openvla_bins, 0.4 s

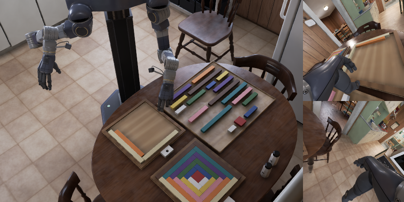R -499 -109 1657, 5 64 76, -28 74 -61, 96, tips 15 -12 123, 21 106 124, 4 106 125, -13 107 122, -28 104 102. L 56 32 1753, -6 79 61, 19 -59 79, 32, tips 15 -23 124, 24 -70 125, 7 -70 125, -10 -40 66, -21 -39 59. Base. Camera 1434, -5 -64 -76

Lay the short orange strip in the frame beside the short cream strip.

128 128 128 128 128 128 255 128 128 128 128 128 128 128 128 128 128 128 128 128 128 128 181 82 164 137 97 90 85 128 128 128 128 128 128 128 128 128 128 128 128 128 128 128 128 128 128
